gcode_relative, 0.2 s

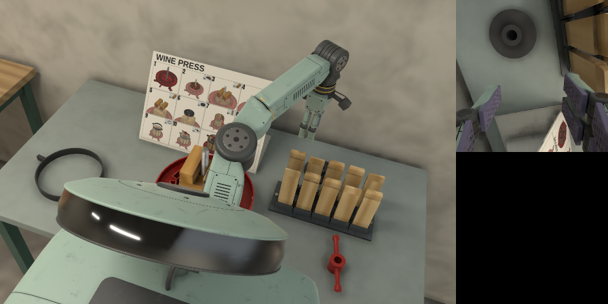R 885 -102 204, 0 0 -100, -97 22 0, 64. Base. Camera -106 -120 1068, 67 18 -72, 32 -95 6

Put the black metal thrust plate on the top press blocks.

M100 (base) 24.0 -6.5 0.1
